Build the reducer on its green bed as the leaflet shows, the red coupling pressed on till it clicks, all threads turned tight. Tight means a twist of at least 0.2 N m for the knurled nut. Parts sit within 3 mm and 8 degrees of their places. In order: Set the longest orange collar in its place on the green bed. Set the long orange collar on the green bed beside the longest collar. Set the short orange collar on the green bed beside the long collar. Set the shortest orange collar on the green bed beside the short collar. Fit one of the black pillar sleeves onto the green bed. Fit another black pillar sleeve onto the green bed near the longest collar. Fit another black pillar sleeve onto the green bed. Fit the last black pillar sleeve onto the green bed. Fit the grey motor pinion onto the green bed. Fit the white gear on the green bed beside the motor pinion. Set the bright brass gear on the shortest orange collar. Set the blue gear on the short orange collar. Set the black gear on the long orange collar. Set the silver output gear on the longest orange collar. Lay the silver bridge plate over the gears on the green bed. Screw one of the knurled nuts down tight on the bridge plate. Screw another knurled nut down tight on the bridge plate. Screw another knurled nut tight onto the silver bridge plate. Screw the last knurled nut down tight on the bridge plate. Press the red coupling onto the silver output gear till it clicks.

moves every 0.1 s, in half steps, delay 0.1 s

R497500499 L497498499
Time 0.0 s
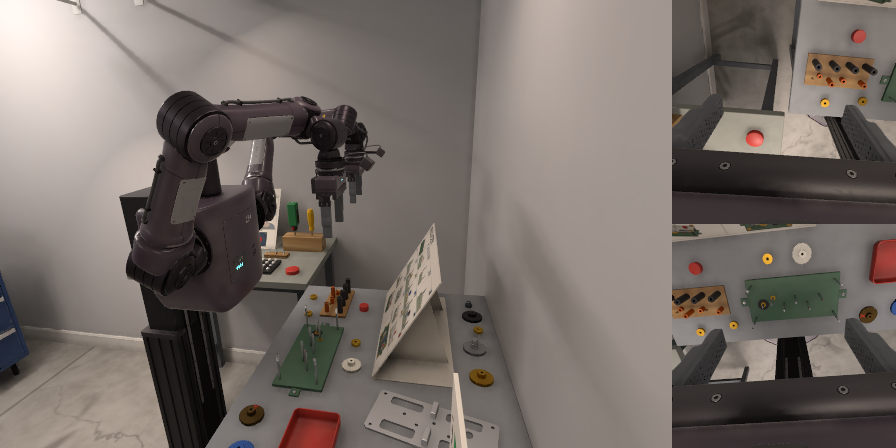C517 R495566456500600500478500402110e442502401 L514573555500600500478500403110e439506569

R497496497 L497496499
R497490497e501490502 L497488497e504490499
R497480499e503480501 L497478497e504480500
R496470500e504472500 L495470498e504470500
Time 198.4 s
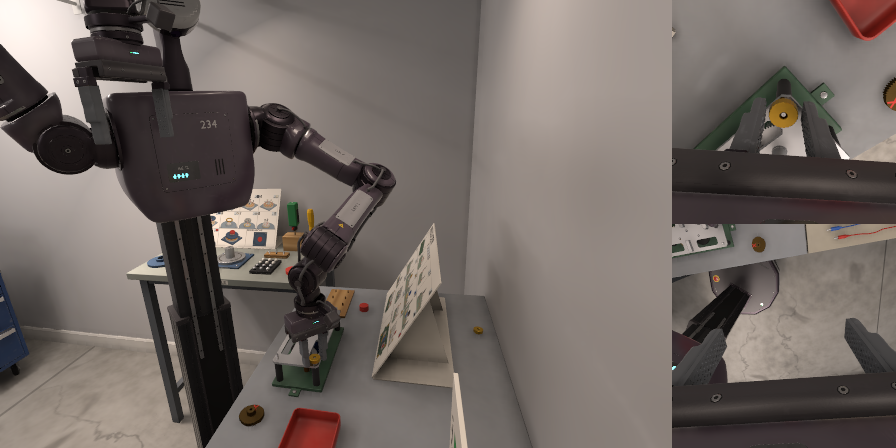C517 R426506389500600500471500404110e349442397 L481636425500600500413500450032e521546483

L498498501500472500500
L498500501500492500500
hold
hold
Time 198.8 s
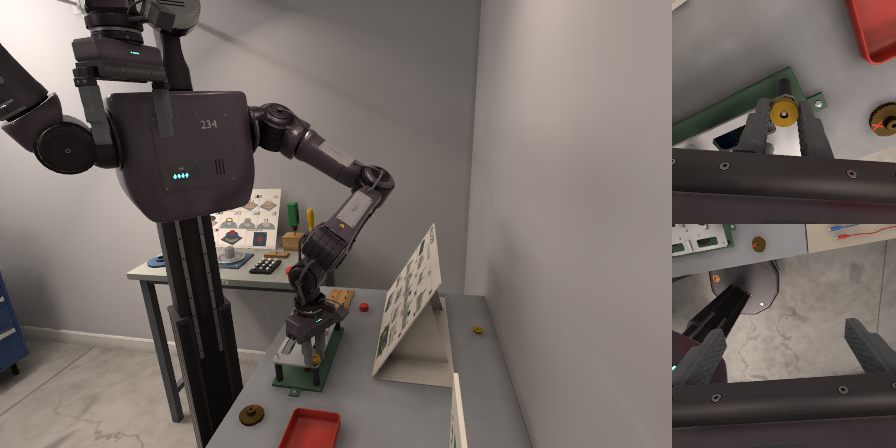C517 R425506390500600500471500404110e349443397 L481636425500600500430500429025e521548484

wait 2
L498500501499520498500
L498500501500544500500e504488490
L498500501500574500500
L498500501500598500500
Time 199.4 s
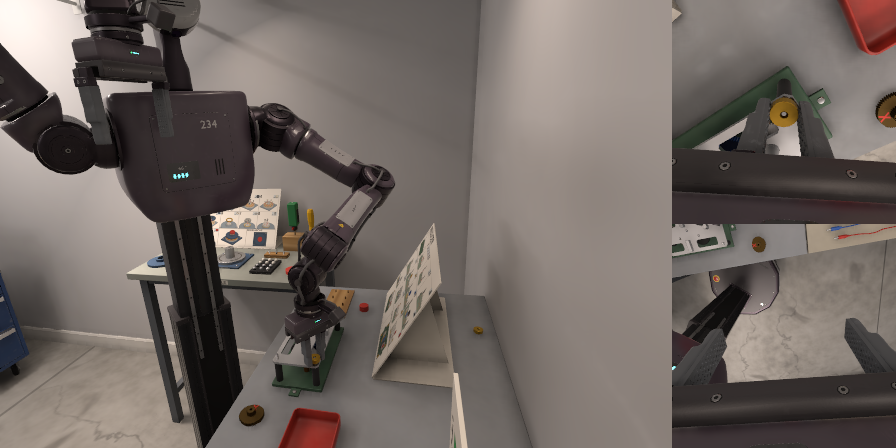C517 R426506390500600500471500404110e349442397 L481636425500600500422500437025e521546483

L498500501500608500500
L498500501500608500500e508480484
L498500501500610500500
L498500501500610500500
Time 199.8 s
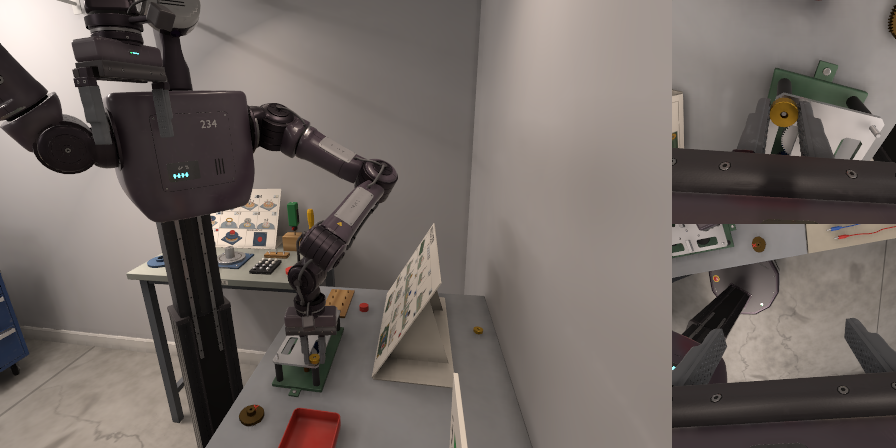C517 R426506390500600500471500404110e349442397 L481636425500600500401500515025e523543480

L498500501500610500500
L498500501501608502500e506476483
L496500501501610502500
L496500501500610500500
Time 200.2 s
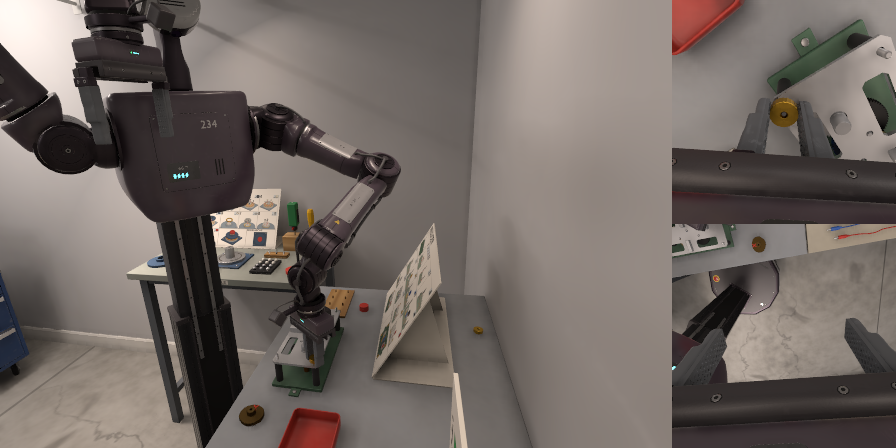C517 R426506390500600500471500404110e349442397 L481636425500600500445500584025e524538477

L496500501500608500500
L496500501500608500500e504476479
L496500501501610502500
L496500501501610502500
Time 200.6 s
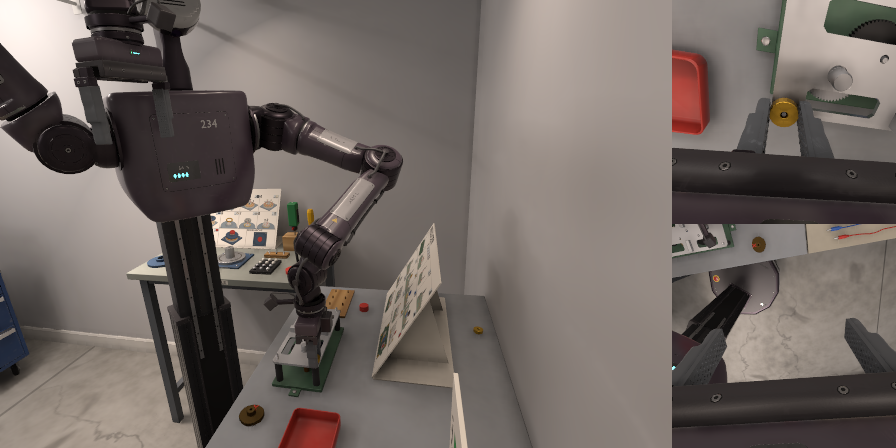C517 R426506390500600500471500404110e349443397 L481636425500600500515500599025e525533474

L498500501500610500500
L498500501500610500500e499472477
L498500501500610500500
L498500501500608500500
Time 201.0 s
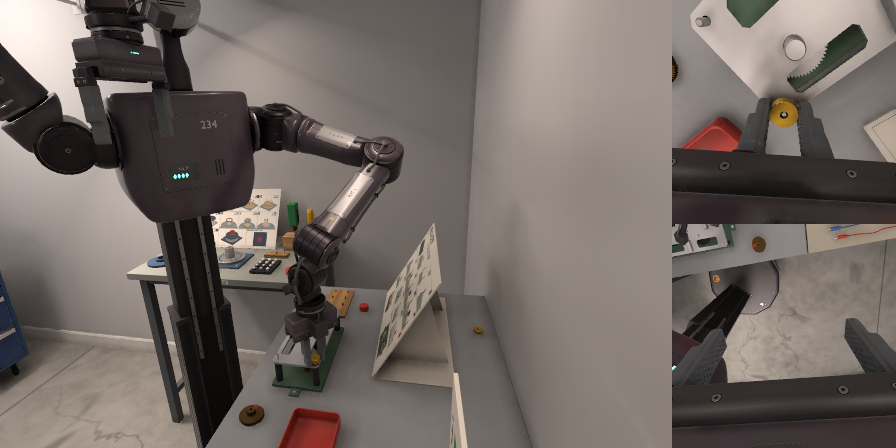C517 R426506390500600500471500404110e349442397 L481636425500600500589500546025e526528469

L498500501500608500500
L498500501500610500500e495470472
L498500501500610500500
L498500501500610500500e495490487
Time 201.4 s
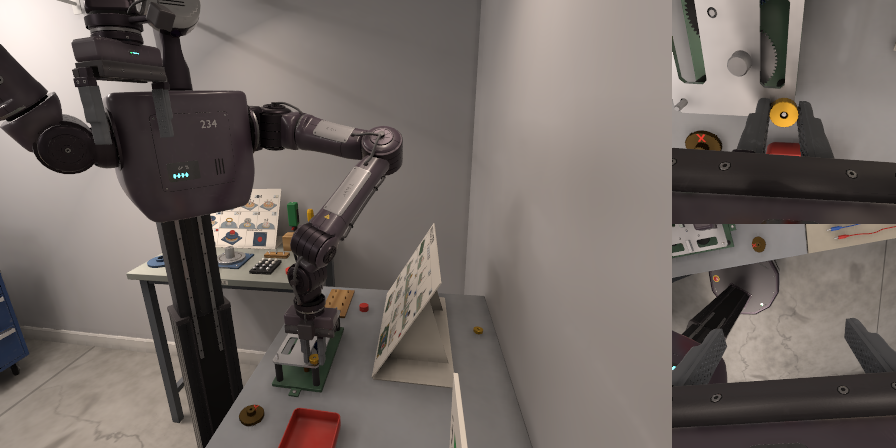C517 R425506390500600500471500404110e349443397 L481636425500600500597500475025e525522464

L498500501500608500500e499498498
L498500501501608502500e499498496
L498500501501610502500
L498500501500606500510
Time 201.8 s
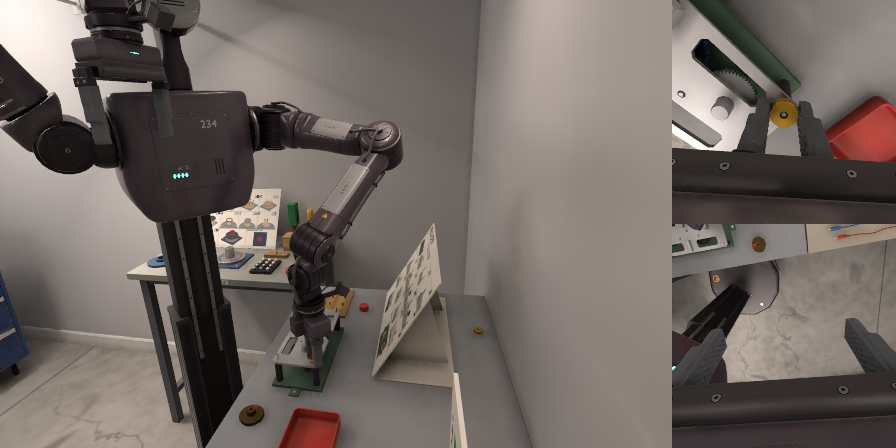C517 R425506390500600500471500404110e349443397 L481636425500600500537500407025e525519463

L498500501500584500507
L498500501500554500500
L498500501500508500500
L499500503500466500500
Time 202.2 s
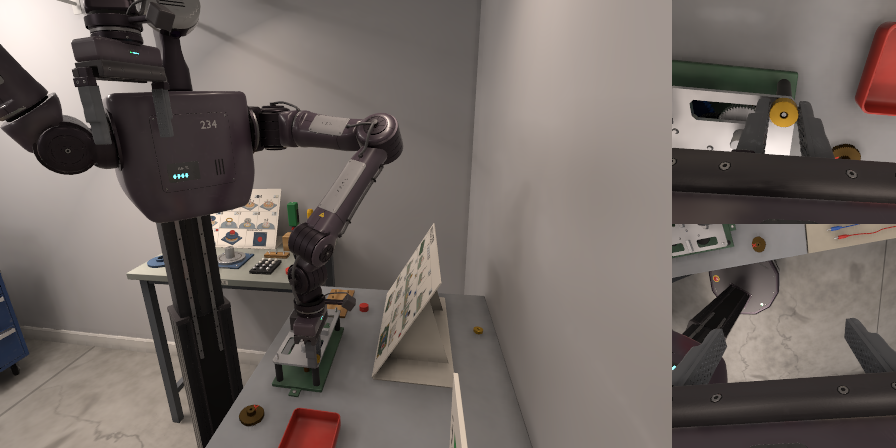C517 R425506390500600500471500404110e349443397 L481636425500600500479500402025e523515459

L499498503500428500500
L501498502500402500500
L501500502500392500500
L499500503500392500500
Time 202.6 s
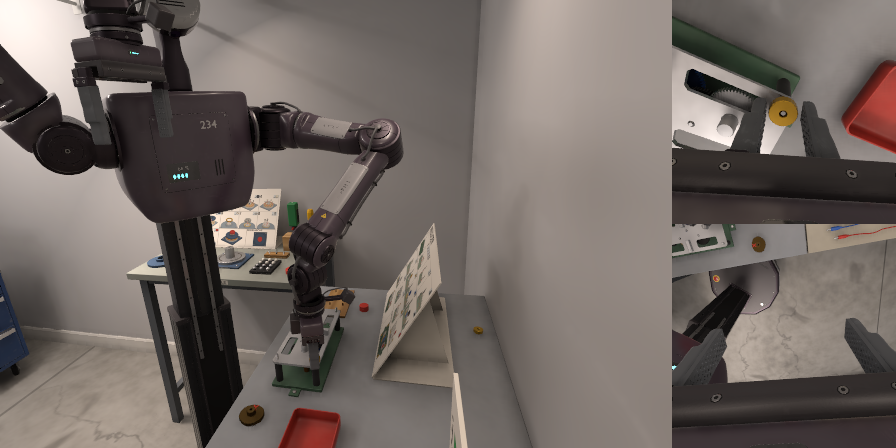C517 R425506389500600500471500404110e349443397 L480636425500600500523500403032e525519462

L499500503499392498500
L499500503501390497500
L499498503500390500500
L498498501500390500500
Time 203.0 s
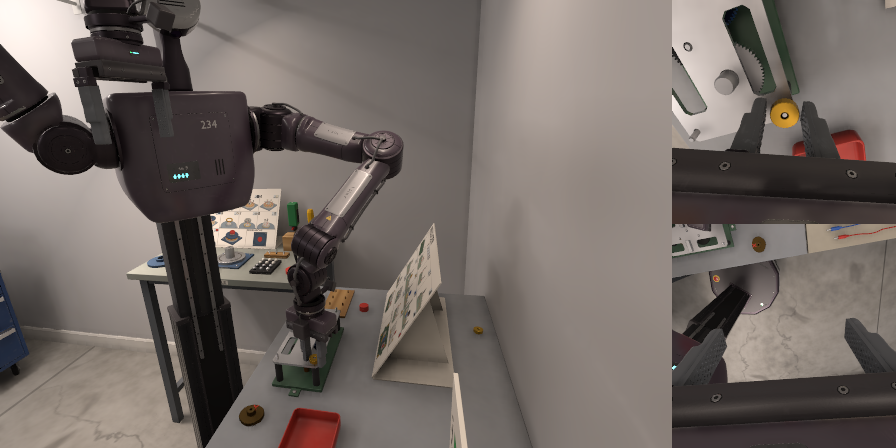C517 R425506390500600500471500404110e349443397 L481636425500600500582500443032e525526468

L498500501500390500500
L498500501499392498500e496522512
L499500503499392498500
L499498503500390500500
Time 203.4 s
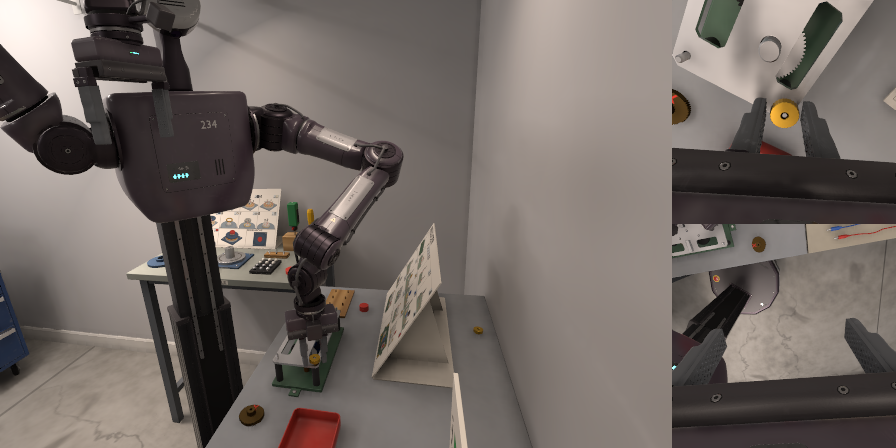C517 R426506390500600500471500404110e349443397 L481636425500600500594500533032e525532472

L499498503500390500500
L498500501499392498500
L500500500500392500500e495518509
L500498500500390500500
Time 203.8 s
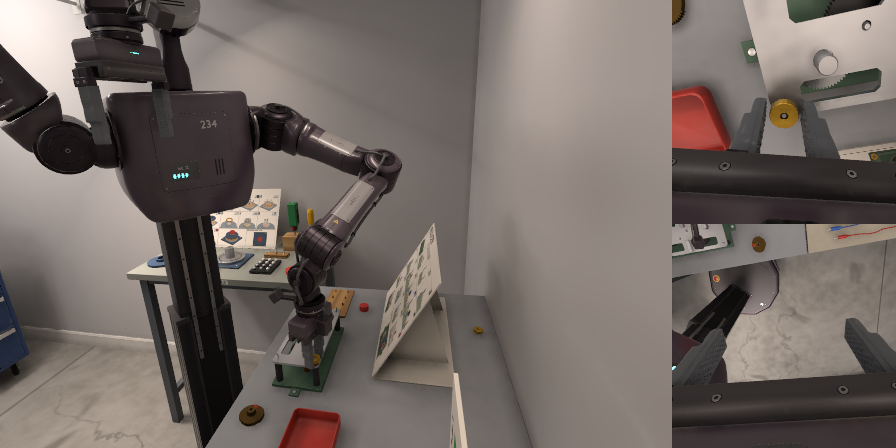C517 R425506389500600500471500404110e349442397 L481636425500600500548500588032e525537477

L499498503500390500500
L497500503500392500500
L499500503502392499500
L498500501502390499500e491516506
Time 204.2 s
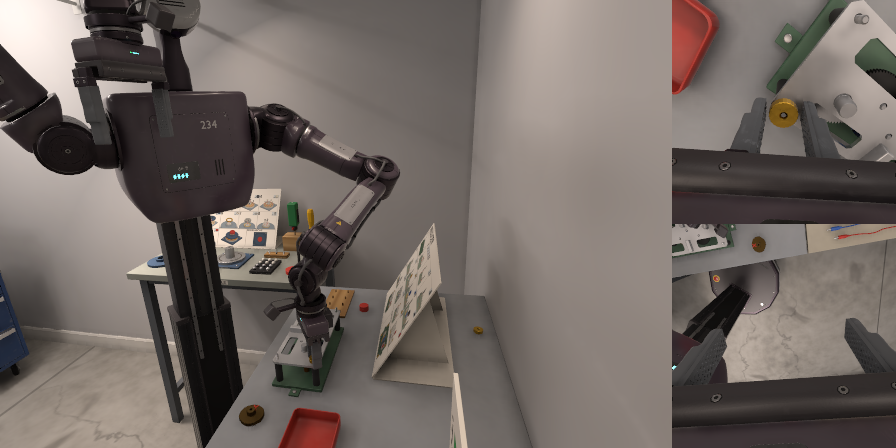C517 R425506389500600500471500404110e349443397 L481636425500600500458500591032e524542480

L496498501499390498500
L498498501499392498500
L498500501500392500500
L498500501500390500500e499502498
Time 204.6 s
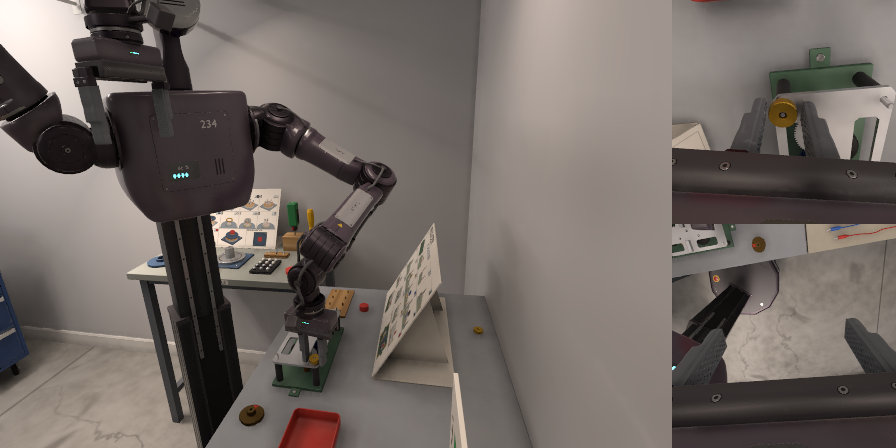C517 R426506389500600500471500404110e349442397 L481636425500600500408500539032e522546483

L499498503500390500500
L500498500499396498487
L497500503500418500500e495510504
L498498501500442500500
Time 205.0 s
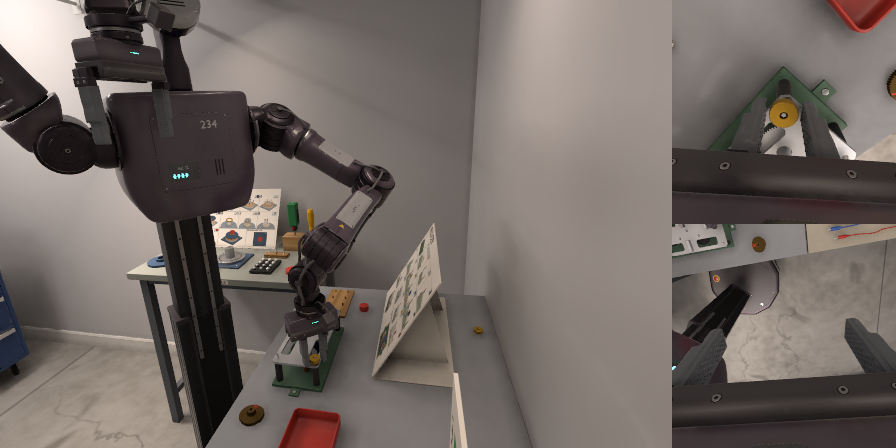C517 R426506389500600500471500404110e349442397 L481636425500600500413500450032e521548484

L500498500500470500500
hold
hold
L498500501500500500493
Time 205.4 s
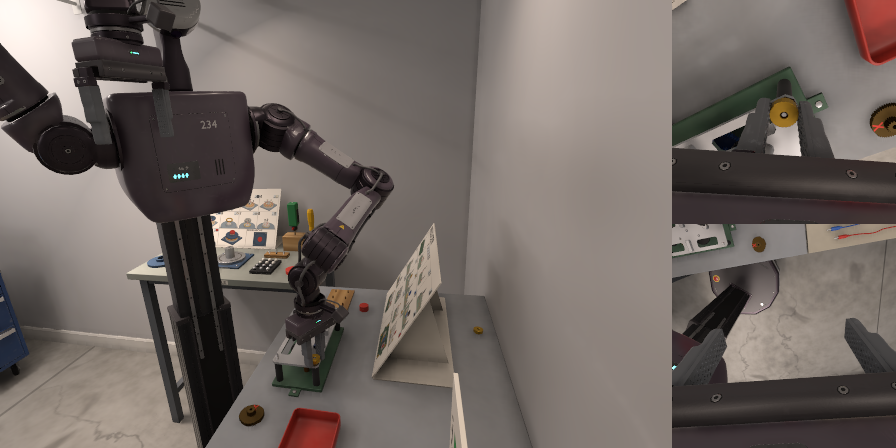C517 R426506390500600500471500404110e349443397 L481636425500600500430500429025e520549484

L498500501500500500504
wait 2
L498498501500520500500
L498500501500546500500
L498500501500574500500
L498500501500596500500
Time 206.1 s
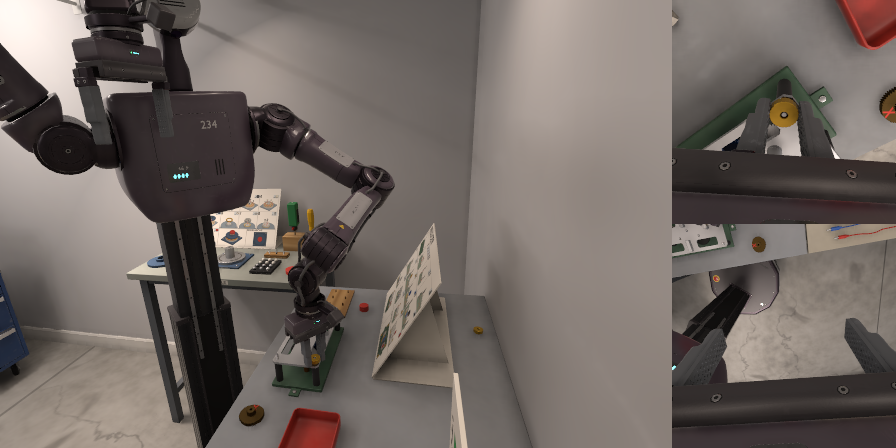C517 R426506390500600500471500404110e349443397 L481636425500600500415500448025e521548484

L498500501500606500500e509478485
L498500501500610500500
L498500501500610500500
L498500501501610502500
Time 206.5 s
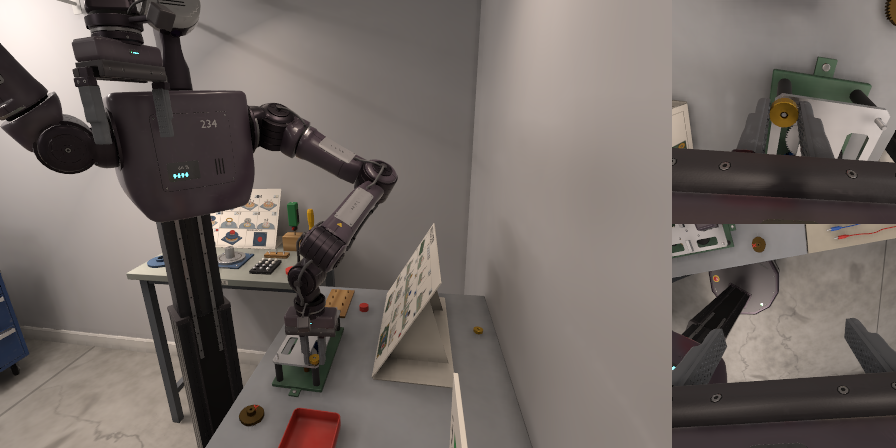C517 R426506390500600500471500404110e349442397 L481636425501600500401501516025e522544481

L498500501501608502500
L498500501500608500500e508478482
L496500501500610500500
L496500501500610500500
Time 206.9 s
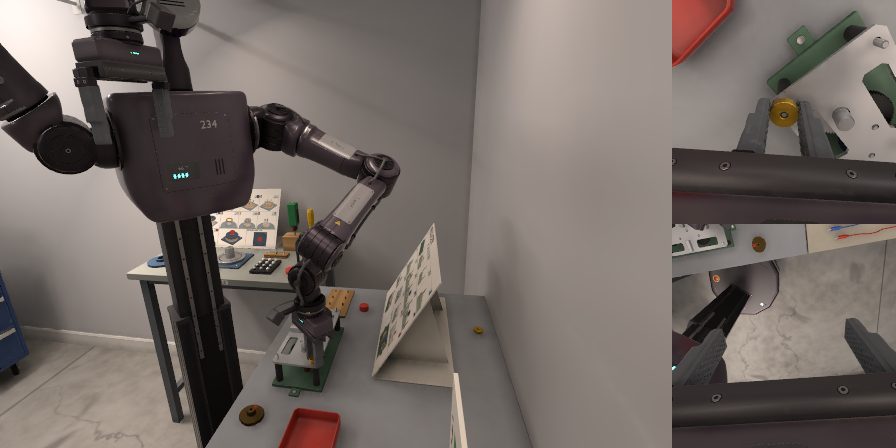C517 R426506390500600500471500404110e349443397 L481636425500600500454500589025e524540478

L496500501501610502500
L496500501501610502500e504474479
L496500501500610500500
L496500501500610500500
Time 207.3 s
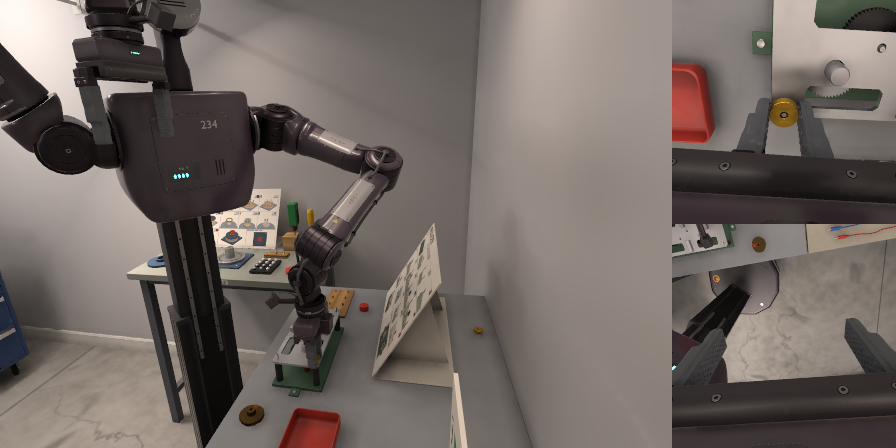C517 R426506390500600500471500404110e349443397 L481636425500600500525500597025e525535475

L496500501500608500500
L496500501500608500500
L496500501500610500500e499474477
L496500501500610500500
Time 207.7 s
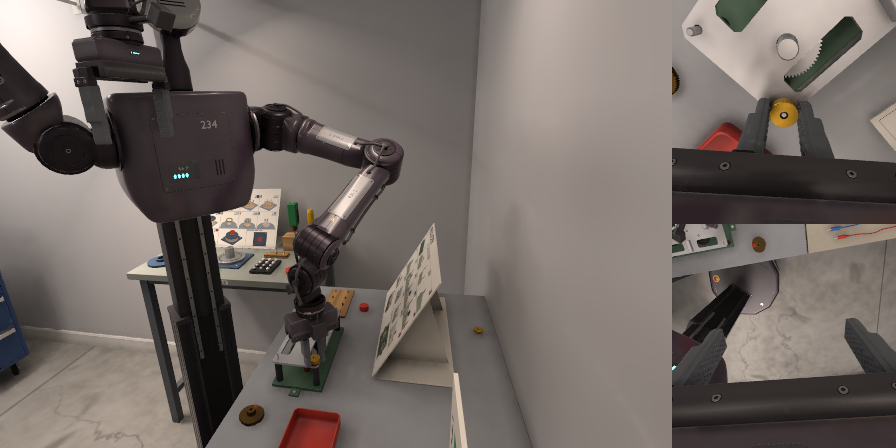C517 R426506390500600500471500404110e349443397 L481636425500600500593500537025e526530471

L499500503501610502500
L499500503500610500500
L499500503500610500500e492470469
L499500503500608500500
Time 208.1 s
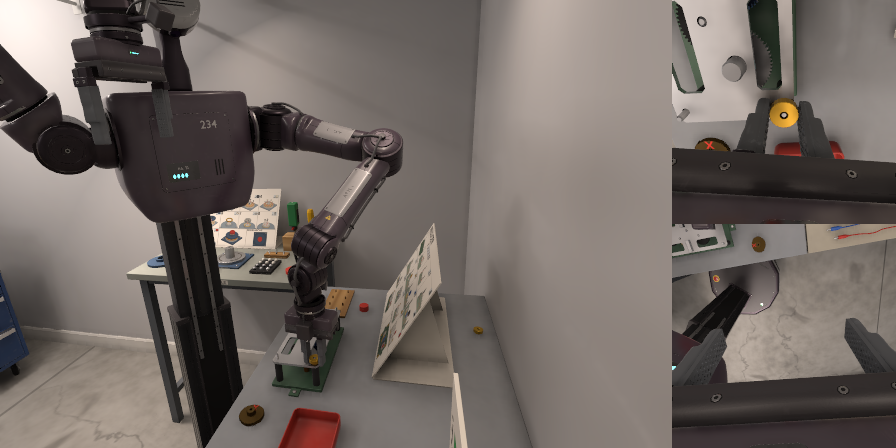C517 R425506389500600500471500404110e349443397 L481636425500600500589500455025e525524466

L499500503500608500500e494488485
L499500503500610500500e498496494
L499500503500610500500e499500498
L498500501500606500510
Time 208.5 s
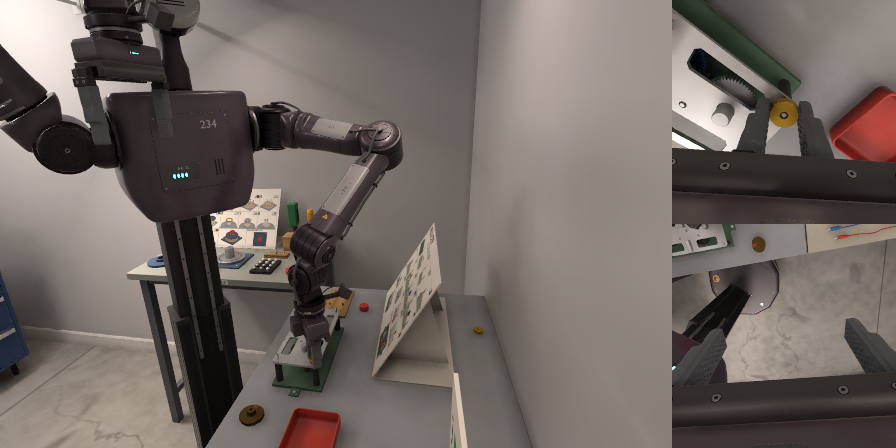C517 R425506389500600500471500404110e349442397 L481636425500600500527500404025e525520463

L498500501500582500507
L498500501500552500500
L500500500500506500500
L500498500500460500500
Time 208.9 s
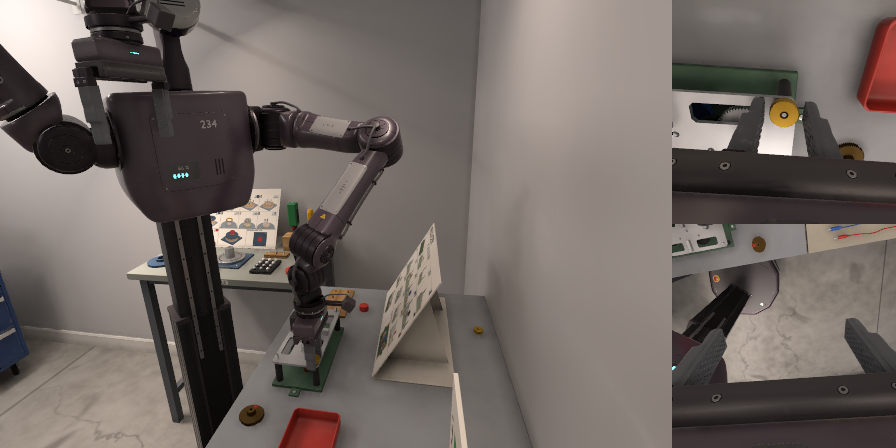C517 R425506390500600500471500404110e349442397 L480637425500600500476500403034e524517460

L499498503500424500500
L499498503500400500500
L501500502499392498500
L501500502501392497500
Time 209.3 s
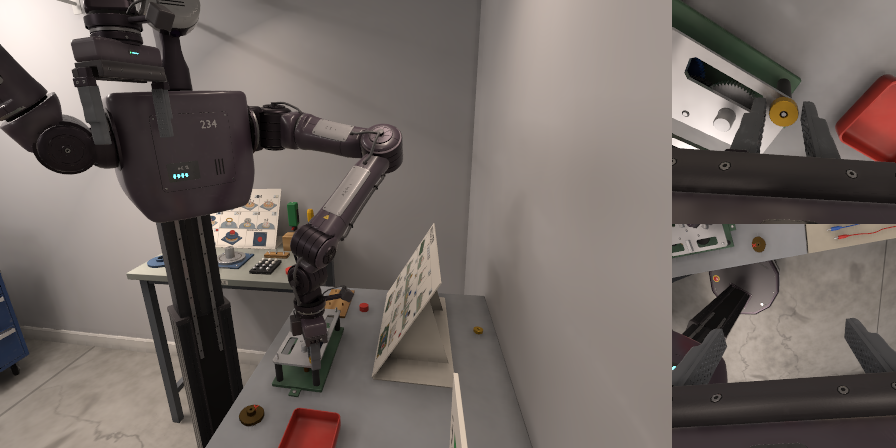C517 R425506389500600500471500404110e349442397 L480636425500600500536500407032e525521464

L499498503500392500500
L499498503500390500500
L498500501500390500500
L498500501500390500500
